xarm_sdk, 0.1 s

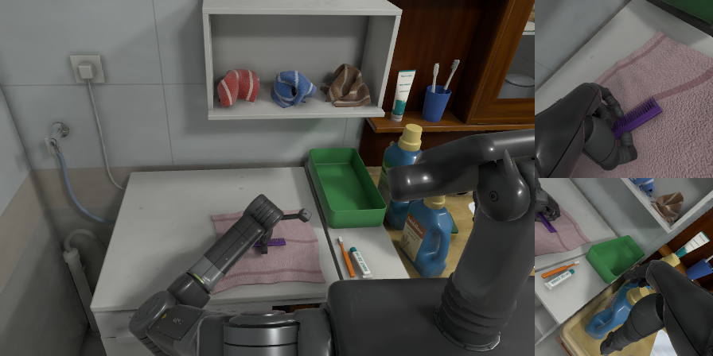R 400 -219 242, 13 6 -99, 89 43 15, 96, tips 15 -12 123, 21 106 124, 4 106 125, -13 107 122, -28 104 102. L 533 192 8, -1 0 -100, -100 -7 1, 13, tips 17 -27 106, 17 -66 108, 6 -44 64, -10 -42 57, -22 -42 52. Base. Camera -252 249 786, 81 -7 -58, -6 -100 3
right.set_servo_cartesian([400.2, -218.9, 242.3, 171.6, 0.1, 115.5])
right.set_gripper_position(850)
right.move_thumb(15.0, -12.1, 123.1)
right.move_index(21.1, 105.7, 124.2)
right.move_middle(3.9, 106.4, 125.3)
right.move_ring(-12.6, 106.7, 121.6)
right.move_little(-28.2, 104.4, 102.2)
left.set_servo_cartesian([532.9, 192.4, 7.9, 179.6, -0.1, -86.0])
left.set_gripper_position(118)
left.move_thumb(17.1, -26.9, 106.4)
left.move_index(17.5, -66.3, 107.7)
left.move_middle(6.1, -44.3, 64.2)
left.move_ring(-10.4, -42.1, 57.3)
left.move_little(-21.9, -41.7, 52.3)
base.move(0.0, 0.0, 0.0)

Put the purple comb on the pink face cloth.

right.set_servo_cartesian([400.3, -219.1, 242.2, 171.6, 0.0, 115.5])
right.move_thumb(14.9, -12.0, 123.1)
right.move_index(21.1, 105.6, 124.3)
right.move_middle(3.9, 106.3, 125.3)
right.move_little(-28.2, 104.3, 102.2)
left.set_servo_cartesian([532.6, 191.5, 5.4, 179.6, -0.1, -86.1])
left.set_gripper_position(0)
left.move_thumb(16.8, -29.3, 105.0)
left.move_index(17.5, -61.8, 105.9)
left.move_middle(6.1, -43.9, 64.4)
left.move_ring(-10.1, -41.5, 57.6)
left.move_little(-21.6, -41.7, 52.1)
